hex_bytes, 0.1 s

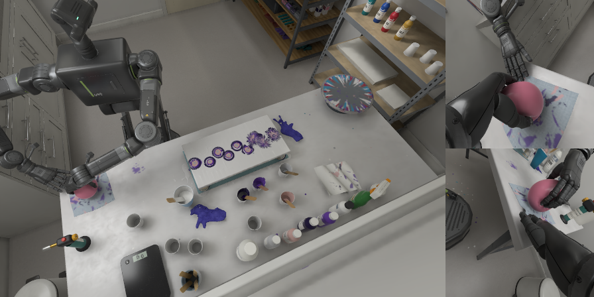R -852 1111 399, 3 100 -3, 94 -4 -33, 29, tips 56 104 74, 26 143 97, 4 154 101, -17 145 98, -40 123 85. L -670 1042 342, 0 100 0, 100 0 -4, 73, tips 16 -1 124, 21 -88 126, 4 -90 125, -12 -86 122, -28 -85 109. Base. Camera 1097, 0 89 46, 100 0 0

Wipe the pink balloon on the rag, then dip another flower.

800800800800800800D9C8008008008008008008008008008008008008008008007DB8C87CF80080080065B800800800800800800800800800800800800800800800800800800
